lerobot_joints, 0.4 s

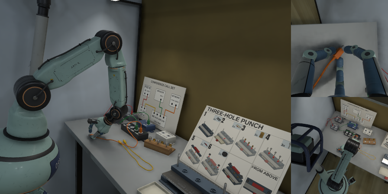R joints -25 42 122 58 45 -109, 193 291 19, -53 47 -71, 30 88 36, 24, tips 0 -18 145, 18 10 147, -17 11 146. Torso joints 257. Base. Camera 242 -911 539, 19 95 -23, 98 -18 7
{"j1.pos": -25.0, "j2.pos": 41.8, "j3.pos": 122.3, "j4.pos": 57.6, "j5.pos": 45.4, "j6.pos": -108.6, "grip.pos": 17, "thumb_x.pos": 0.0, "thumb_y.pos": -18.0, "thumb_z.pos": 145.2, "index_x.pos": 18.4, "index_y.pos": 10.3, "index_z.pos": 146.6, "middle_x.pos": -17.3, "middle_y.pos": 11.4, "middle_z.pos": 146.4, "t1.pos": 257.3, "forward.pos": 0.0, "left.pos": 0.0, "turn_left.pos": 0.0}

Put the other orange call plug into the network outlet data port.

{"j1.pos": -25.0, "j2.pos": 42.2, "j3.pos": 122.2, "j4.pos": 58.2, "j5.pos": 45.0, "j6.pos": -109.2, "grip.pos": 0, "thumb_x.pos": 0.0, "thumb_y.pos": -3.3, "thumb_z.pos": 138.6, "index_x.pos": -3.3, "index_y.pos": -2.3, "index_z.pos": 134.6, "middle_x.pos": 3.7, "middle_y.pos": -1.9, "middle_z.pos": 134.6, "t1.pos": 257.1, "forward.pos": -0.1, "left.pos": -0.2, "turn_left.pos": 0.0}
